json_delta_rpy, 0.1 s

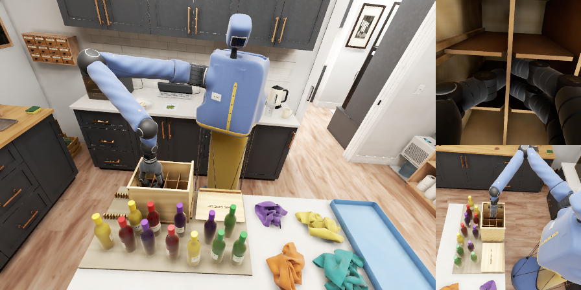R 664 -203 178, 4 -4 -100, -33 94 -5, 0, tips 0 -11 176, 15 10 177, -15 10 178. Base. Camera 1250 305 1016, -77 -22 -59, -34 94 9

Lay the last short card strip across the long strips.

{"arm": {"grip": 0.01, "thumb": {"thumb_x": 0.0, "thumb_y": -1.9, "thumb_z": 0.1}, "index": {"index_x": 0.0, "index_y": 2.1, "index_z": 0.1}, "middle": {"middle_x": 0.0, "middle_y": 2.1, "middle_z": 0.1}}}
